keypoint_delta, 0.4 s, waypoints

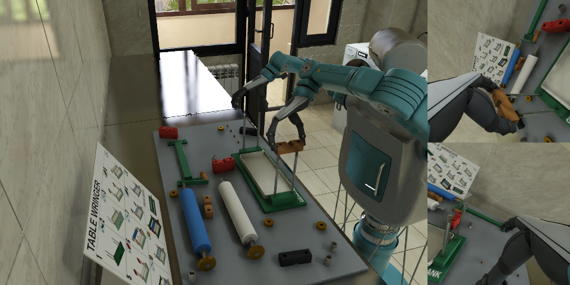R 140 532 1203, -11 96 -25, -99 -12 -5, 96, tips 15 -21 118, 21 115 119, 5 115 120. L 214 475 804, 13 86 -50, 97 0 26, 78, tips 15 -3 125, 21 -96 126, 5 -96 125. Base. Camera 713, -1 50 87, 100 2 0

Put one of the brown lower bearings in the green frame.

Rt500500500i500500500m500500500 L500510500485500497514500504t502464495i499523501m499513499
